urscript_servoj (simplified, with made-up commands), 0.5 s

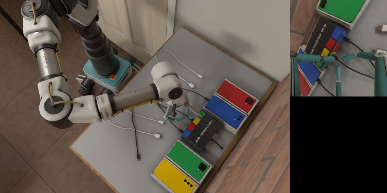R joints 96 45 -95 95 -116 71 62, 697 -189 12, 47 -6 -88, -87 11 -48, 24, tips 0 -18 167, 16 10 167, -16 10 168. Torso joints 264. Camera 718 -477 955, -24 28 -93, 85 52 -6
servoj([1.6840, 0.7913, -1.6508, 1.6528, -2.0191, 1.2336, 1.0797])
rq_move(220)
set_thumb([0.000, -0.018, 0.167])
set_index([0.016, 0.010, 0.167])
set_middle([-0.016, 0.010, 0.168])
set_torso([0.264])

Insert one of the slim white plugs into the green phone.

servoj([1.7127, 1.0450, -1.6304, 1.8720, -1.9174, 1.1813, 0.8044])
rq_move(219)
set_middle([-0.017, 0.009, 0.167])
